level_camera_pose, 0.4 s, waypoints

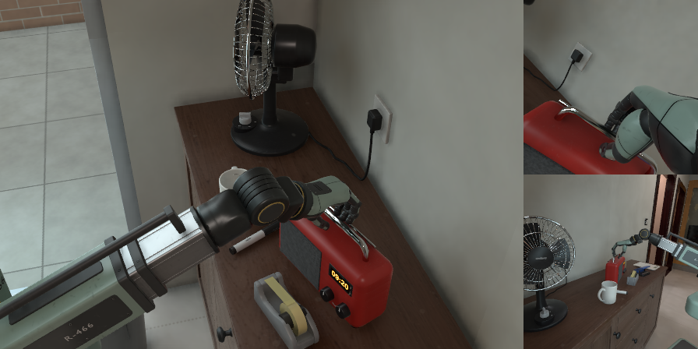R 126 796 828, 27 94 19, 77 -33 55, 19, tips 15 30 125, 21 64 125, 4 63 126, -12 65 122. Camera 977, 0 64 77, 100 1 0
R531699457527594519577467555019t500500500i500500500m500500500r500500500

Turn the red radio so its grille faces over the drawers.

R531699457527594520577466554003t500508500i500492500m500490500r500492500
